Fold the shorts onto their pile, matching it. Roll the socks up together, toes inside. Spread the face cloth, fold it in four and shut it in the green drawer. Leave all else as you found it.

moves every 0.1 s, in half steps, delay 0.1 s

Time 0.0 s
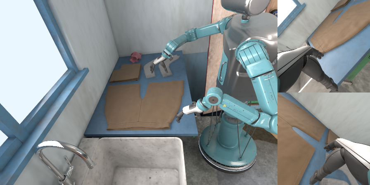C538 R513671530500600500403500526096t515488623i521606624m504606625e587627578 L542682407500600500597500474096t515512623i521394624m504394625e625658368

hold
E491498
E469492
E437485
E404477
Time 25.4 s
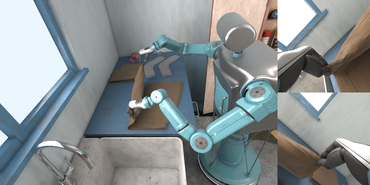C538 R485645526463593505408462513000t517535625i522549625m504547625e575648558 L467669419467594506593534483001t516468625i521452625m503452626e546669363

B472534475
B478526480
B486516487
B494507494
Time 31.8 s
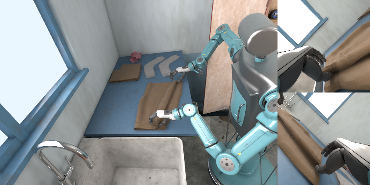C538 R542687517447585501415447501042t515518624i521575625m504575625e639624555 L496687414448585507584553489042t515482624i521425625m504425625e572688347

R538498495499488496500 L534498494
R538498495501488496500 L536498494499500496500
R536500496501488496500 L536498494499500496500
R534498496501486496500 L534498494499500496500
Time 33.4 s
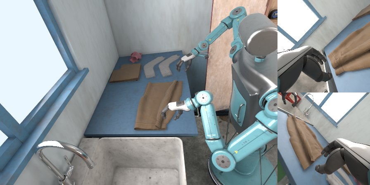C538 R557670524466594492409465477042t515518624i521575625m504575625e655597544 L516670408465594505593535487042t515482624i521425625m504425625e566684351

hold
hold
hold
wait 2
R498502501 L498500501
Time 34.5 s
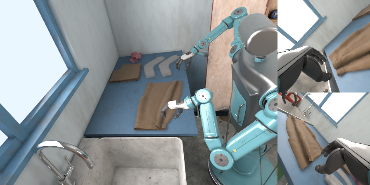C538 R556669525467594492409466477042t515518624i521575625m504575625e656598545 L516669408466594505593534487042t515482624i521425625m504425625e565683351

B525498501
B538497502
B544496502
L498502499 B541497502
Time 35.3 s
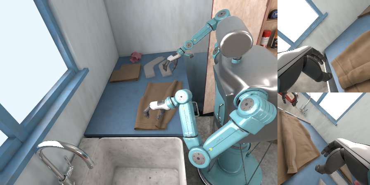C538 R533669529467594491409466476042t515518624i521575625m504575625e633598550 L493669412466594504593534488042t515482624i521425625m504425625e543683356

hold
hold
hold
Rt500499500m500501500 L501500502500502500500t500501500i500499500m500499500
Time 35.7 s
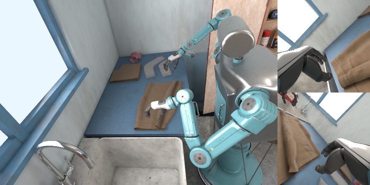C538 R534669529467594491409466476042t515518624i521575625m504575625e634598549 L494669411466594504593534488042t515482624i521425625m504425625e544683355

R494500493502496499500t500494500i500506500m500506500 L498500507499508498500t500506500i500493500m500493500
R489500484501492498500t500488500i500512500m500512500 L495500512498514499500t500512500i500488500m500488500
R486502481501490496500t500484500i500516500m500516500 L494500514498518499500t500517500i500484500m500484500
R486502481503490497500t500482500i500518500m500518500 L494500516497522497500t500519500i500483500m500482500
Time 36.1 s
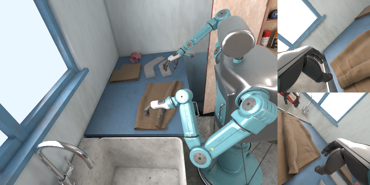C538 R533669527468594491410467473052t515514624i521580626m504581625e632598550 L494669413467594506593534482052t515486624i521419625m504419625e543683355

R486500481503488497500t500481499i500518499m500518500 L494500516495524497500t500519499i500482499m500482500
R486500479503488497500t500485499i500514499m500515500 L494502516495524497500t500514499i500486499m500485500
R484502480503488497500 L495502518497524497500
R484502480503486495500t500497499 L493502519497524497500t500503499
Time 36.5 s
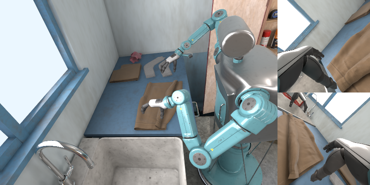C538 R530669523471595491411470465096t515491624i521603625m504602626e626597551 L493669416470595508589531466096t515509624i521397625m504397625e542681354

R485502477503486495500 L493504519497526497500m500499500
R485504477503486497500 L495504518497526497500
R483504478503486497500 L495502518495528495500
R483504478503486495500 L493504519495528495500
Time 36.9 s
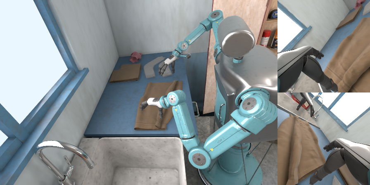C538 R527670518475596490415474455096t515488623i521604625m504606625e620598553 L492670421474596510581527449096t515512623i521396625m504394625e541680353

R483506478503484495500 L493506519497528497500
R485506477503484495500e475528513 L495506518497530497500
R486506479503484495500 L497506518495530495500
R486508479503486495500 L494506516495530495500
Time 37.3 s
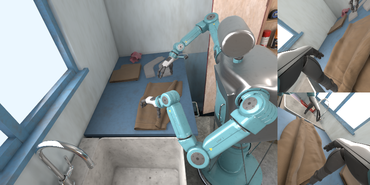C538 R524671513480597490419478445096t515488623i521604625m504606625e614602555 L490671425480597512569523431096t515512623i521396625m504394625e539677353

R486508479503486497500 L494508516496530495500
R488508478503484497500 L496508516497530497500
R488508480503484495500 L497508518495532497500
R489510482503484495500 L497510518495532495500
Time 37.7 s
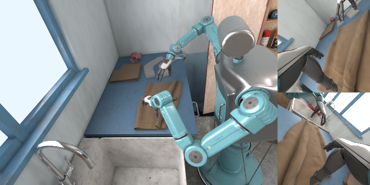C538 R521673509484598491426482436096t515488623i521604625m504606625e607605556 L490673428486598512552518417096t515512623i521396625m504394625e536674354

R489510482503484495500 L496510516495530495500
R488510480503484495500 L497510513495530495500
R489510482505484495500 L497510513495530497500
R491510482505484496500 L497512513495530497500
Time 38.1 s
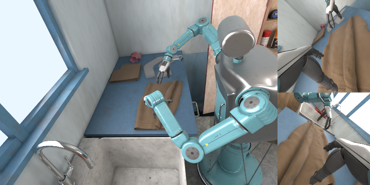C538 R519675505489599492433487427096t515488623i521604625m504606625e599605555 L489675432491599511532513406096t515512623i521396625m504394625e533670356

R493512483503484497500 L497512513495530495500
R494512485503484495500 L499512513496530495500
R492512488503486495500 L499512511496528495500
R492512486503486495500 L501512510495528497500e485476513
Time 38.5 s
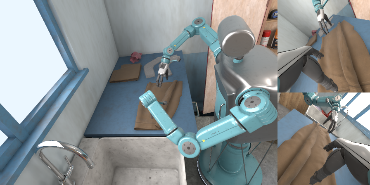C538 R517677501494600494442491419096t515488623i521604625m504606625e592605553 L489677435497600509510509401096t515512623i521396625m504394625e530667360

R496512485503486495500 L501512510495526497500e483470507
R496514487503488497500 L498512509495524497500
R497516488502490499500 L500516508498520499500
R497520490502490499500 L502520508498516501500
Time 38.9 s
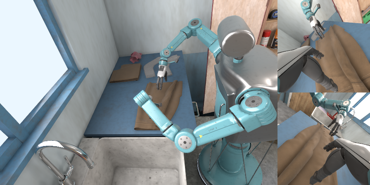C538 R516680498498600496451495413096t515488623i521604625m504606625e585605551 L489680436501600505490505401096t515512623i521396625m504394625e527661363

R497522490502492499500 L502522506498514501500
R497524490502492499500 L502524506498512501500
R498526492502492499500 L502526506498512501500
R498526494502494499500 L502526506498512501500
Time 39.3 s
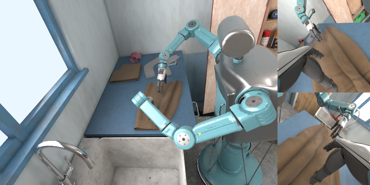C538 R515685496498600497457497410096t515488623i521604625m504606625e581606550 L489685438501600504479504402096t515512623i521396625m504394625e527661366

R498524494502494499500 L501524504498512501500
R498522494502494499500e487518499 L502522501498510501500
Re492516500 L502512501498506501500
R500504500 L501504502
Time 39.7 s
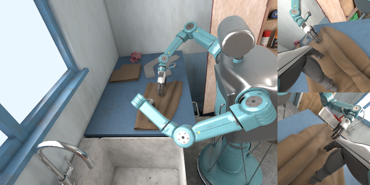C538 R515690495499600499461498408096t515488623i521604625m504606625e577609549 L490690439501600502471502404096t515512623i521396625m504394625e528662368

hold
hold
hold
hold
L502498499
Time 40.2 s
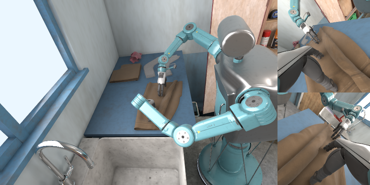C538 R515691495499600499461498408096t515488623i521604625m504606625e577609549 L490691439501600502470502405096t515512623i521396625m504394625e528661369

R500498500
hold
hold
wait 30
R510498497 L510498497
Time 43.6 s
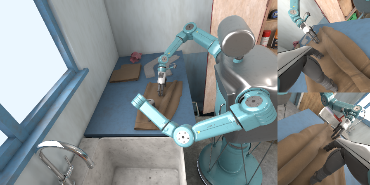C538 R515690495499600499461498408096t515488623i521604625m504606625e577609549 L490690439501600502470502405096t515512623i521396625m504394625e528662369

R520498497 L519496495
R528496494 L525496493
R529496492 L527496492
R529496492 L529496494
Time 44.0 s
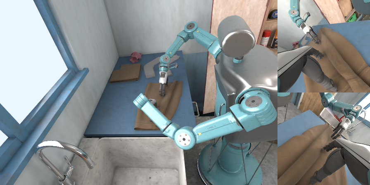C538 R519690494499600499461498408096t515488623i521604625m504606625e580608550 L493690438500600502470502405096t515512623i521396625m504394625e528664366

R531496493 L531498493
R531498493 L531498493
R529498494 L531498493
R526498495 L528498494
